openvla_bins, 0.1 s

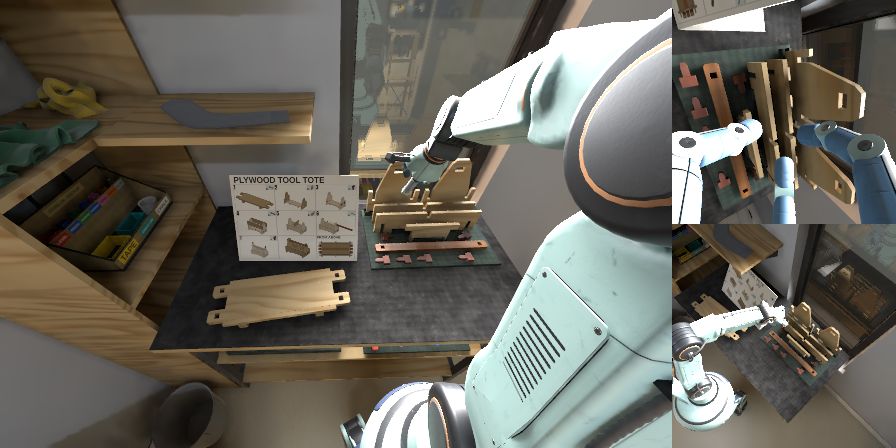R 211 -121 655, -4 22 97, 55 -81 21, 33, tips 0 -30 146, 19 11 145, -19 11 145. Base. Camera 696, 0 -70 -72

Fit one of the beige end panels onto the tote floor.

139 132 137 119 125 118 31 128 135 126 120 123 124 136 123 124 128 128 128
